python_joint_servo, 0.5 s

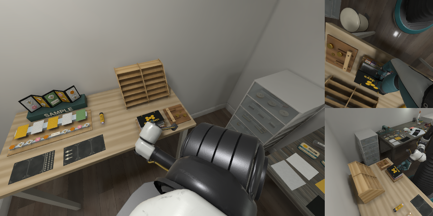R joints -18 12 119 -17 -78 -131, 341 -404 82, 69 -66 -29, -24 18 -96, 0, tips 14 39 124, 23 52 125, 6 53 125, -10 43 56, -22 42 51. Torso joints 459. Base. Head -55 48. Camera 34 -68 710, 39 -55 -74, -82 -58 0
arm.servo_j([-0.309, 0.212, 2.076, -0.290, -1.362, -2.288])
arm.gripper.move(0.000)
arm.move_thumb(0.014, 0.039, 0.124)
arm.move_index(0.023, 0.052, 0.125)
arm.move_middle(0.006, 0.053, 0.125)
arm.move_ring(-0.010, 0.043, 0.056)
arm.move_little(-0.022, 0.042, 0.051)
torso.move(0.459)
base.move(0.000, 0.000, 0.000)
head.move(-0.956, 0.836)

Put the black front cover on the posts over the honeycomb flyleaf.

arm.servo_j([-0.224, 0.285, 2.093, -0.109, -1.592, -2.326])
arm.move_thumb(0.016, 0.053, 0.119)
arm.move_index(0.022, 0.046, 0.123)
arm.move_middle(0.006, 0.049, 0.123)
arm.move_ring(-0.010, 0.043, 0.055)
arm.move_little(-0.021, 0.041, 0.051)
